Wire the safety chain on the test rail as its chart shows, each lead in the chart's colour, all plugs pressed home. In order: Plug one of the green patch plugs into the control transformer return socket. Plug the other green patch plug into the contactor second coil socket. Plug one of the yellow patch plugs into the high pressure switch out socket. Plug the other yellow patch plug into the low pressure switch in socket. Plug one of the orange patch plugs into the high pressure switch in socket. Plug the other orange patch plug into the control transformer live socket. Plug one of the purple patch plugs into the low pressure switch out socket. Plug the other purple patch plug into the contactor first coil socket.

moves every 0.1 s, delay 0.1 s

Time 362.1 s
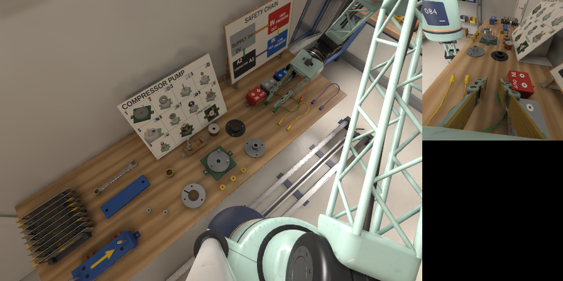C566 R578694387439561450436500577034e606544367

R500492500500500500540
R499479501500500500540
R500470500500500500540
R500472500500500500540
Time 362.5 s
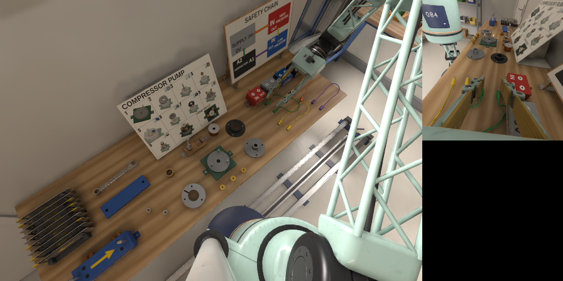C566 R578688387439562450436500577058e606541366

R500481500500500500540
R500488500500500500540
R500494500499500501534
R500497500
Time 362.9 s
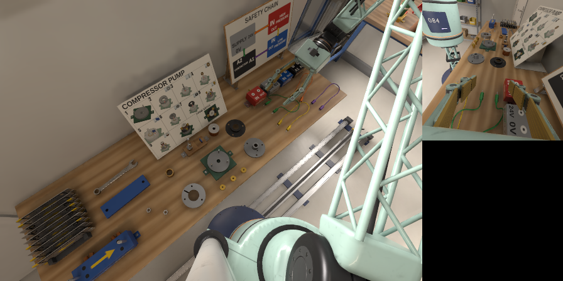C566 R578680387440562451437500577107e605533363

hold
R500499500
hold
hold
R500501500501500500460
